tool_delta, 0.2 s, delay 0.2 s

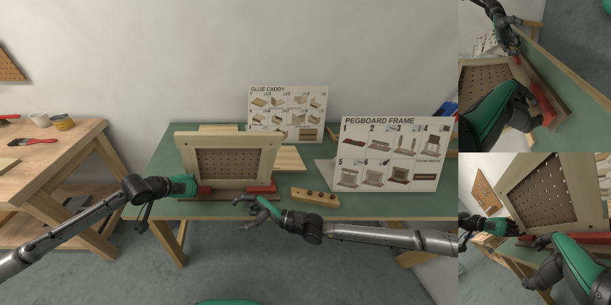R 31 505 265, -91 39 -16, -23 -15 96, 67, tips 15 6 124, 24 88 126, 7 88 126, -10 40 66, -21 39 60. L -154 494 364, -14 71 70, -98 -17 -2, 14, tips 15 -26 124, 15 -67 126, 7 -43 74, -10 -40 66, -22 -39 59. Base. Head 0 39. Camera 557, 0 66 75, 100 0 0

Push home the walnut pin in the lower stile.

R500500500500500500499t500499500i500500500m500499500r500500500l500500500 L497499503t500500500i500500500m500500500r500500499l501499499 B500500500 E500500
